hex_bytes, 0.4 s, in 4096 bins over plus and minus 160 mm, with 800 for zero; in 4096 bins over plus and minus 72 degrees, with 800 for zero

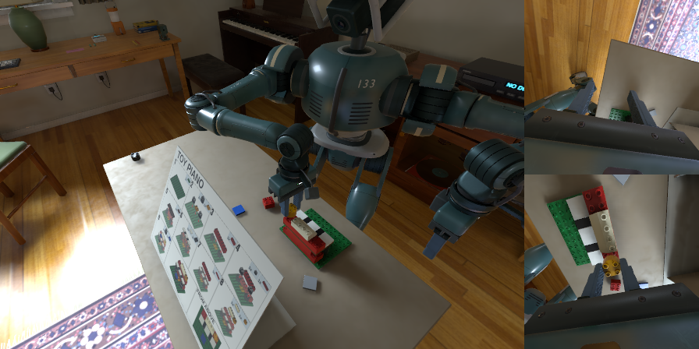R 57 522 454, -1 100 0, -82 0 -57, 30. L 346 472 306, 0 100 0, -81 0 -58, 60. Base. Camera 633, -2 66 75, 100 4 0

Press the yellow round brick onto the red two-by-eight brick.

8008018477FB8027FAD79800800800800800800746800800800
